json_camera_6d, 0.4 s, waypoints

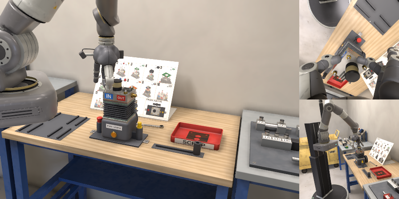R -169 -43 1190, -4 94 33, -27 -33 90, 42, tips 0 -34 159, 30 114 166, 0 31 161, -30 117 163. Base. Camera 1354, 4 -94 -33
{"arm": {"position": [-0.169, -0.043, 1.190], "rotation": [-0.962, 0.052, -0.269, -0.271, -0.330, 0.904], "gripper": 0.042, "thumb": [0.000, -0.034, 0.159], "index": [0.030, 0.114, 0.166], "middle": [0.000, 0.031, 0.161], "ring": [-0.030, 0.117, 0.163]}, "base": [0.000, 0.000, 0.000]}

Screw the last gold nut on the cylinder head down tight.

{"arm": {"position": [-0.168, -0.067, 1.182], "rotation": [-0.962, 0.053, -0.269, -0.271, -0.330, 0.904], "gripper": 0.046, "thumb": [0.000, -0.035, 0.158], "index": [0.030, 0.124, 0.157], "middle": [0.000, 0.034, 0.161], "ring": [-0.030, 0.124, 0.157]}, "base": [0.000, 0.000, 0.001]}
